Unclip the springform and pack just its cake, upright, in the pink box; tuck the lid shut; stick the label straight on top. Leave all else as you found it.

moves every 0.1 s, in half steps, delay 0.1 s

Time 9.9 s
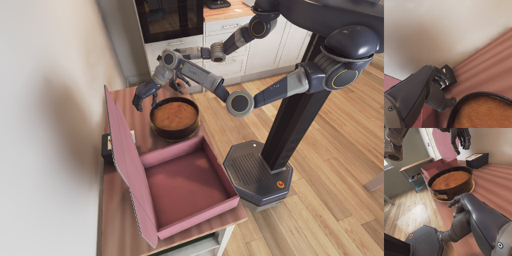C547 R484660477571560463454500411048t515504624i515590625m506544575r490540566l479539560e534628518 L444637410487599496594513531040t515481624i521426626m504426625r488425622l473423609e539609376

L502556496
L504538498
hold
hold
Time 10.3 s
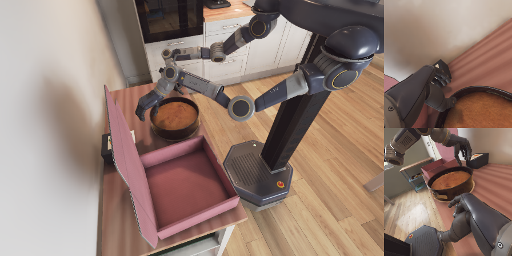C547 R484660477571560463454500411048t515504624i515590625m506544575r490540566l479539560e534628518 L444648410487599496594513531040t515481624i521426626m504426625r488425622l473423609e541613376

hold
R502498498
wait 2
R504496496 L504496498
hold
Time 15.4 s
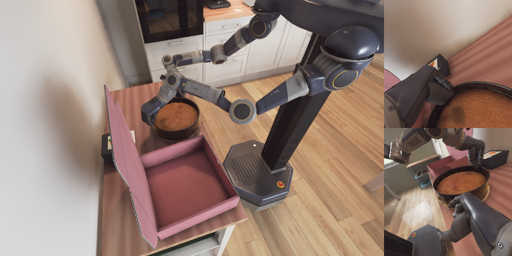C547 R492662463573561469461500408048t515504624i515590626m506544575r490540566l479539560e538632518 L445654407487599495593514535000t516461624i522450626m502450624r488453621l472451609e542616375

R532498503
R532498501
R532498497
R530498493
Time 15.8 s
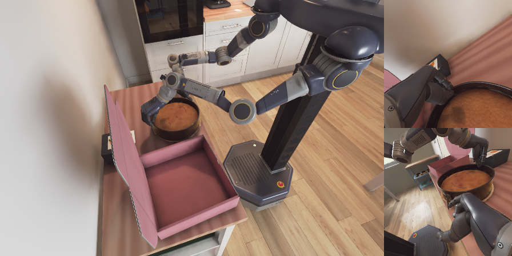C547 R498661463573561468460500408049t515504624i515591626m506544575r490540566l479539560e545635519 L445654407487599495593514535000t516461624i522450626m502450624r487453622l472451609e542615375

R530500489
R528500485
R522498489
R507494518
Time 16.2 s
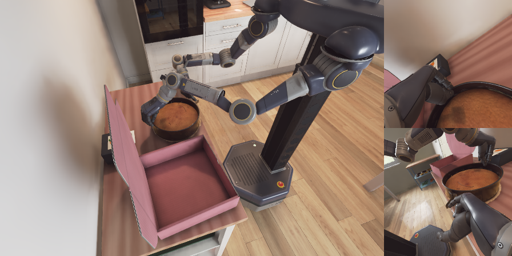C547 R503662461573561468460500408048t515504624i515590626m506544575r490540566l479539560e550638518 L445654407487599495593514535000t516461624i522450626m502450624r487453622l472451609e542615375

R493492542i501500499
R493492534 Lt502459476i496527485m503511493
Ri500501500
Lm502510494
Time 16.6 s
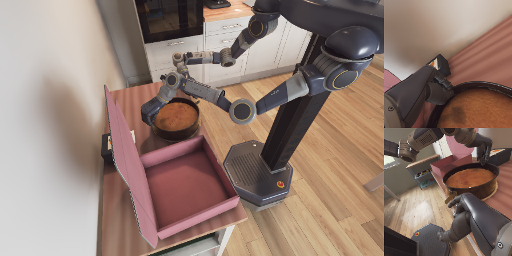C547 R503660467573560468460500408048t515504624i516590625m506544575r490540566l479539560e549637520 L445654407487599495593514535000t516461624i522450626m505450624r487453622l472451609e542615375

Lm498507497
R502496500t500497500i500502500 Lt501468484i497521490m498505498r501504498
R500478510t500488500i500511500e492484516 L502494498t500488496i499507497m500502499r500501499
R497456522t500485499i500514498e489468534 L502490498t500501500i500499500m502500499r500499500l500499500
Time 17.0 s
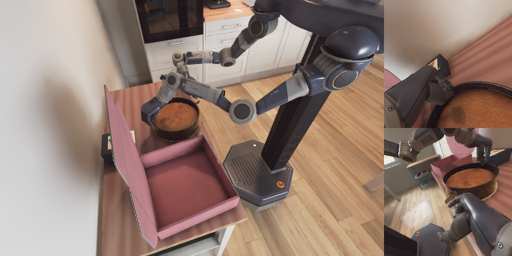C547 R503659468573560468460500408055t515500624i515595626m506544575r490540566l479539560e549636522 L445654407487599495593514535000t515462624i521450626m506449625r487453622l472451609e542615375

R495442530e485456546 L502484498t500502500i500498500m502498499r500498500l500497500
R495434532500502498500e485448548 L504476498t500503500i500497500m502497500r500497500l500496500
R491438526502508494500e489452540 L504470498t500503500i500496500m501496500r500495500l499495500
R486448512504516490500e493468526 L506468498502498498500t500511500i501485501m501488501r500484500l501486500
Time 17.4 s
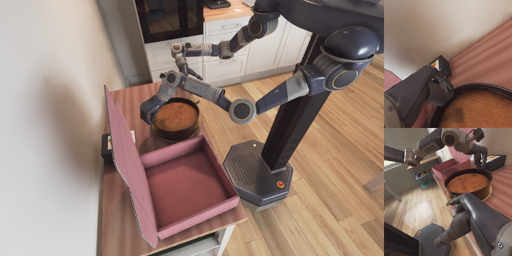C547 R500645475573559467458502409069t515488623i515601625m506544575r490540566l479539560e547625532 L444649407487599495592514535004t515465624i522447626m509446625r487450622l472448609e541614375

R480462491507530482500e498488512 L514468496512490498500t500518500i501480500m499479501r500473501l500478500
R473476473511542476500e506500504 L524470493522482497500t500524500i500478500m499476501r500473500l500473500
R471482465513548472500e508504502 L536474489534474495500t500526500i499475500m499478501r501473500l500472499
R473484461513550470500 L544476489544468493500t500527500i499471500m497474500r501474499l500477497
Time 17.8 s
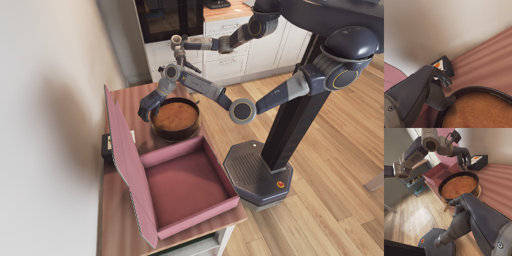C547 R495639471572551453438515423069t515488623i515601625m506544575r490540566l479539560e548624534 L448644407489599506589507546046t515485625i522426626m508424626r487423622l472423610e542615372

R473484459513550470500 L548478489546464493500t500521499i499475499m497474500r500474500l501481494
R473484461513552470500 L550478489546464493500t500515498m497480499r500482499l501487494
R473484461513552468500 L550478489546464493500i500492498l500491495
R473484459515550468500 L550480489546464493500t500503499l500496498
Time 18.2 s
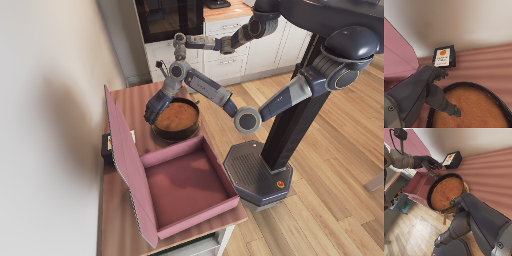C547 R488636462560541431420538454069t515488623i515601625m506544575r490540566l479539560e550625534 L458639405488592537573483566096t515511623i521397625m505395626r487395622l472399604e547622368

R473484459515550470500 L550480489546464493500
R475482459513552470500 L550480489546466493500
R475482459513552470500 L550482489546466493500l500499500
R475482459515552470500 L550482491546464493500
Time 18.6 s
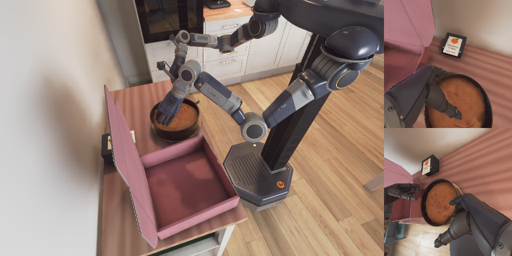C547 R480631451536537415423563495069t515488623i515601625m506544575r490540566l479539560e546621535 L470633404477572565548450572096t515512623i521395625m504394625r487393621l472396602e554630368

R475482457515552468500 L550480493546464493500
R475482457513550470500 L550482493546466493500e536532503
R477482463511546474500 L544484493542470495500
R483486468509538478500 L538486495534476495500
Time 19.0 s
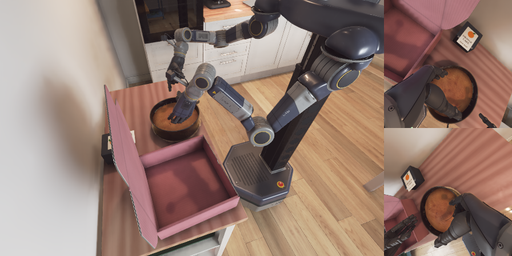C547 R473628443514540410440576525069t515488623i515601625m506544575r490540566l479539560e535612533 L478629403462551577529428563096t515512623i521395625m504394625r487393621l472397603e562638369

R491492482506522486500 L522492499518488497500
R498496494 L508498500
L502498500500500500500
hold
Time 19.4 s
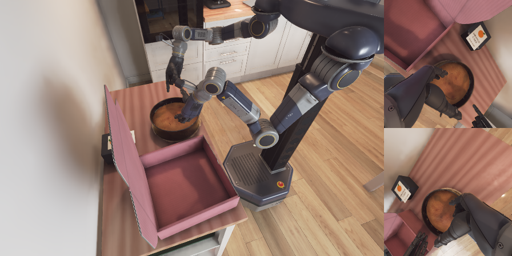C547 R471627440506543410451580535069t515488623i515601625m506544575r490540566l479539560e531609531 L482627403456543579523420556096t515512623i521395625m504394625r487393621l472397603e564640370

hold
hold
R504498500
R504500500
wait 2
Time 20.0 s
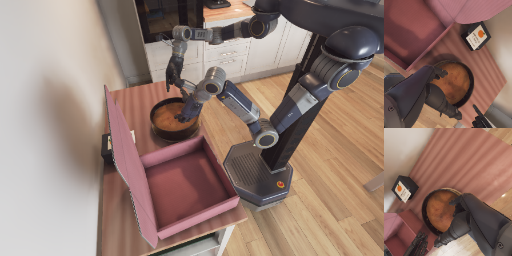C547 R471627440506543410451580535069t515488623i515601625m506544575r490540566l479539560e531610532 L482627403456543579523420556096t515512623i521395625m504394625r487393621l472397603e564639370

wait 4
Lt502499501i500497499
Lt525484503i501491496m500494499r500498500
Lt553453493i503475486m500485497r499489496l498496497
Lt558424474i504468478m500470490r497476489l495493495
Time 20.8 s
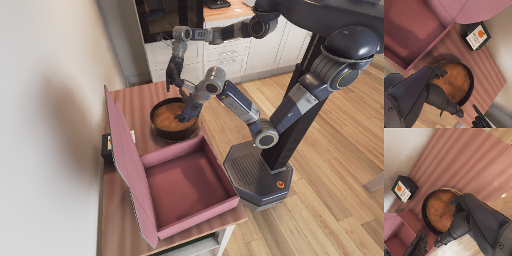C547 R471627440506543410451580535069t515488623i515601625m506544575r490540566l479539560e531610532 L482627403456543579523420556095t540498625i522388622m504388625r487390621l472397603e564639370

Lt529410456i504471478m500462481r496471483l491485489
Lt490424457i503483485m500473484l489482483
Lm500486489r498489491l492486486
Li501495495m500493493r499492492
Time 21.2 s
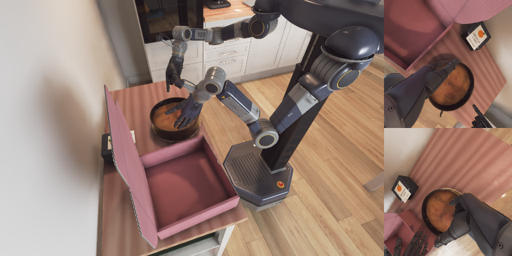C547 R471627440506543410451580535069t515488623i515601625m506544575r490540566l479539560e531610532 L482627403456543579523420556029t561399576i526361602m504350606r483361603l461381590e564639370

Lt491494497i500498498r499494493
Lt497498499
Li500499499
Lt502501500m500500499
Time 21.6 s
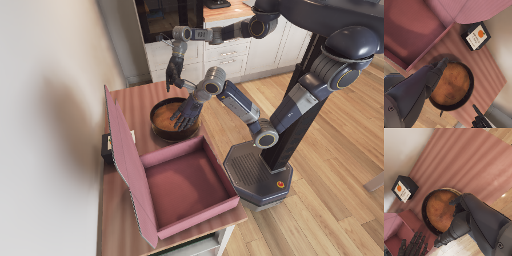C547 R471627440506543410451580535069t515488623i515601625m506544575r490540566l479539560e531610532 L482627403456543579523420556029t556396575i526359601m504346602r482356597l461380589e564639370

Lt501501500
Rt514508502i501509497m500500504 Lt501500500i501498497m500500499
Rt545535498i504519492m499506526r500499513l500499503 Lt499499500i500499499
Rt559565482i508533481m497546550r497522546l498504524 Li500500499
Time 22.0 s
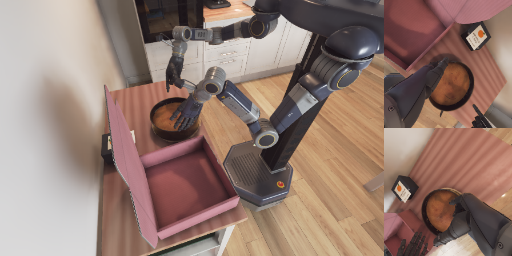C547 R471627440506543410451580535064t532497625i516609623m506543582r490539569l479539561e531610532 L482627403456543579523420556030t557397574i527359600m504347601r482355597l461380589e564639370

Rt543587461i510535474m498599530r492573549l488535543 Li500500499m500500501
Rt504584453i508524480m499602499r493603516l484574529 Li500498498
Rt482556467r495584486l485575505 Li500498497
Ri502505494l488547486
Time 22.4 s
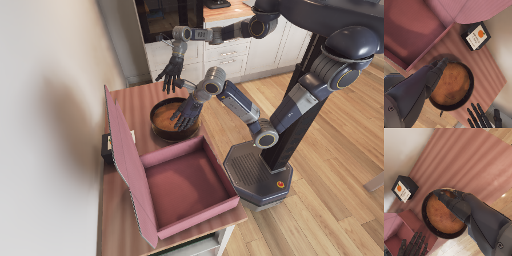C547 R471627440506543410451580535031t565598576i526639602m504650605r482639603l463611596e531610532 L482627403456543579523420556030t556396574i526357598m504346602r482355597l461380589e564639370

Rm500506495r500511491
R504500498t493504499l498507493 L502502500
R506516498r500501499l499505495 L504518502
R506536498m500500499l499504496e510516500 L504538506
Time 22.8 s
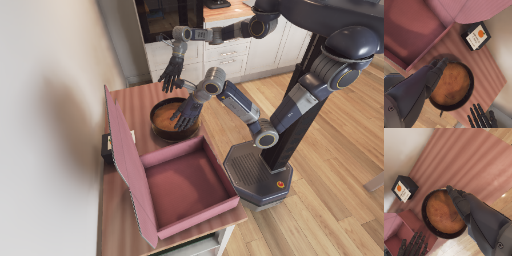C547 R471629440506543410451580535028t557603575i526640602m504654602r482645598l461621587e532611531 L482629403456543579523420556030t556396574i526357597m504346602r482355597l461380589e565640370

R506548498m500499500e514522500 L504548508
R506550498e516526498 L502550508
R508538492t501500500e510520494 L500538512
R510522484e500510492 L498522516
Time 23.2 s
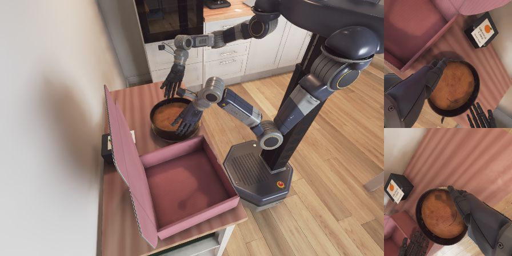C547 R472640438506543410451580535028t556604575i526640602m504653602r482645597l460623585e535615531 L482639406456543579523420556030t556396574i526357597m504346602r482355597l461380589e571644372

R509508480 L498510516
R507502480t497501500 L498502516m500499499
R508494484i500502497 L498494516i500501502m500499499r500501501
R508486488i500502498m500499501 L498488512i500501502r500501502
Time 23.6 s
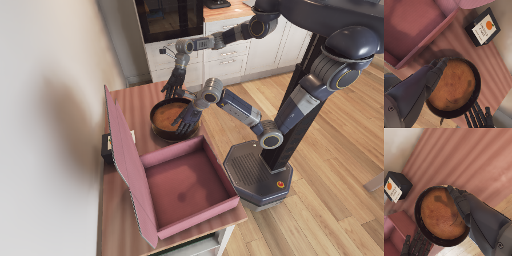C547 R473640436505544410451580536029t555604575i527643597m504654601r482645597l460623585e534616530 L481640408456544578522421557033t556396574i526355594m504343598r482354595l461380589e571644373

R506472490t501500500i500501498 L500472510i501501502r500501502
R506460490m501499502 L502458508i501503504m500502502l500497497
R508452492i501500499r501499502 L502450506r501503504
R506448492t501500500i501499500e484474502 L500448506i500504505m500503503l499497496
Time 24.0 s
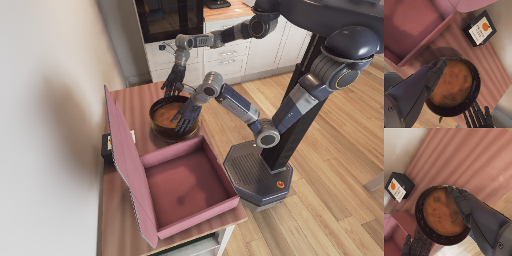C547 R473633435505544410451579536031t556604575i526645595m504656599r482646596l460623585e531612530 L481633409456544578521421557033t556396574i527354594m504343598r482353595l461378587e566641373

R506446492i501500499m501496504r501498503 L500446506i500505505m500505505
R506446492i501499500m500497504r501499501 L502448506m500505505r501505505
R506450492t498501500m500495506r501498503 L502450506r501505505l500499498
R506456494t499500500i500502498 L502456504i500499499r501505506
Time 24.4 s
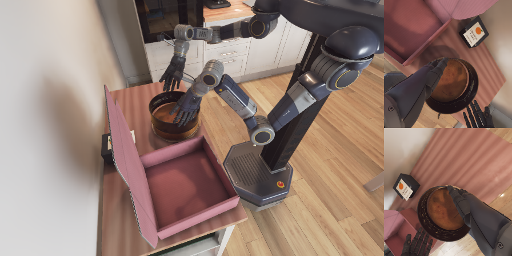C547 R473623435505544410451579537031t556604574i527642599m504657598r482648593l460623585e528606530 L481623409456544578522421557030t556396574i527359599m504345599r482353595l460378587e560636373

R506472494i500503497r501496505 L502472504i500498498m500505505
Rt501500500i500502497m500494508 Li500498498r501505506
Rt501500500i500502497m500493508 L502494506m500505506
Ri500499500m500494508r501496505 Lm500505506
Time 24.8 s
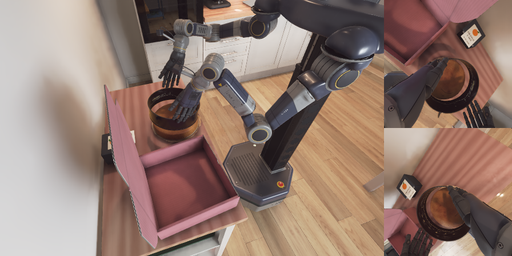C547 R473620435505544410451579537032t556604574i527644596m505656599r482648594l460623585e527605530 L481620409456545578522421557030t556396574i527357597m504346599r482354596l461379588e558635373

R506494492r501495506 Lm500506507r501506507
R506494496t501500500m500494507r501494506 L500496508
R499496520496502500500m500493508e514504514 L491496534504506502500r501507507
R489498552496506500500t499500500r502493507e529506527 L478498565504510502500m500506507r501506507
